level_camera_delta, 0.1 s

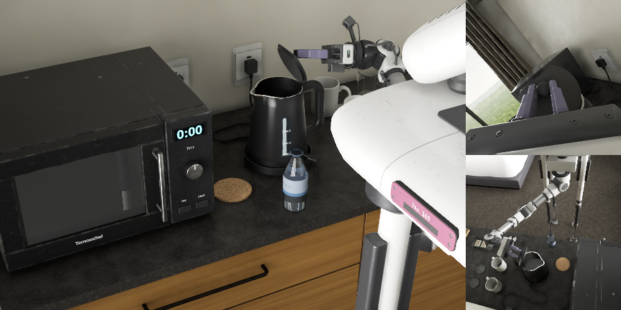R 159 804 1742, -98 -11 -17, -20 43 88, 23. Camera 1096, -1 53 85, 100 1 0

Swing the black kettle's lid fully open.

R513501506492498514492
